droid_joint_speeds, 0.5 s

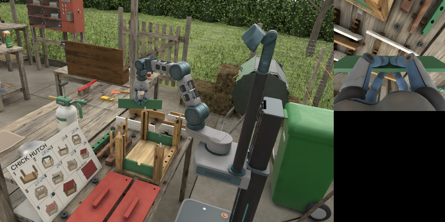R joints 16 2 26 77 0 76 2, 638 -173 224, 1 0 -100, 94 -33 1, 15, tips 0 -17 156, 17 0 156, 0 17 156, -17 0 156. Torso joints 584. Base. Camera 4 1245 950, 26 -85 -45, -94 -33 8

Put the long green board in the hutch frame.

[-0.15, -0.18, -0.59, 0.16, 0.15, 0.20, -0.62, 1.00, 0.000, 0.000, 0.000, 0.000, 0.000, 0.000, 0.000, 0.000, 0.000, 0.000, 0.000, 0.000, 0.000, 0.000, 0.000, 0.000]
